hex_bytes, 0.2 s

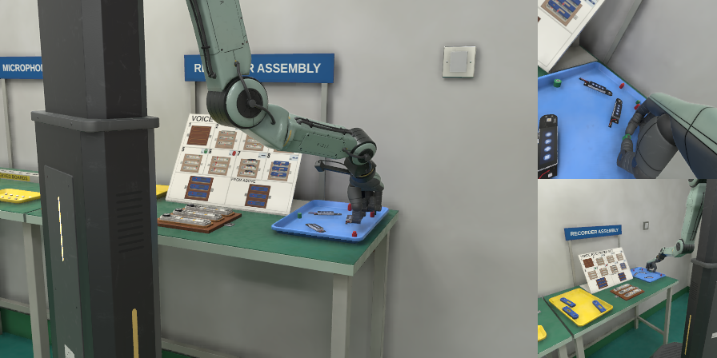R 248 382 1360, 3 100 5, 41 -6 91, 0, tips 23 42 128, 25 69 130, 8 53 80, -13 50 72. Base. Camera 399, 0 19 98, 100 -1 0

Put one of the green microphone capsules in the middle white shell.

8C97D66E0800800800FFA800800800800800800800800800800800800800800800
